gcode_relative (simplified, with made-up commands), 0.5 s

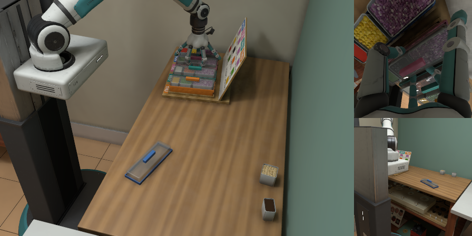R 465 506 71, 1 1 -100, 15 -99 -1, 64, tips 0 -40 146, 103 -34 137, 24 32 146, -23 32 146, -103 -33 137. Base. Camera 810 -951 954, -22 74 -64, 95 30 2

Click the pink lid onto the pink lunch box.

G91 G1 X-0.6 Y0.2 Z-12.1 A0.0 B0.0 C0.0 S48.9
M100 (middle) -4.8 4.0 0.6
M100 (ring) 5.8 1.9 -0.9
